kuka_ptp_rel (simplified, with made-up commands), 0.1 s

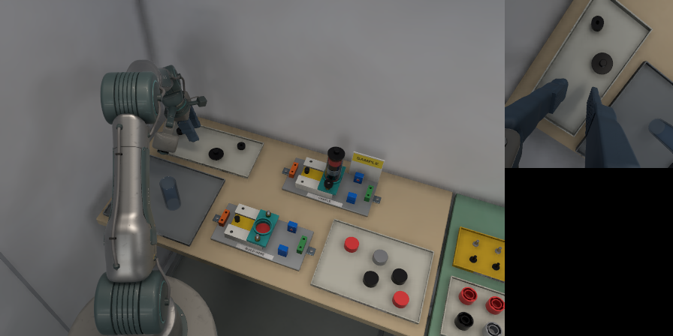R joints -34 50 84 -17 46 -75, 597 317 84, 14 -15 -98, -86 -51 -5, 36. Torso joints 249. Base. Camera -148 -421 1261, 50 35 -79, 55 -84 -2

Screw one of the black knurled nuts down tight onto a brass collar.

PTP_REL {A1 -0.29, A2 2.99, A3 -5.63, A4 3.81, A5 3.05, A6 -1.34}
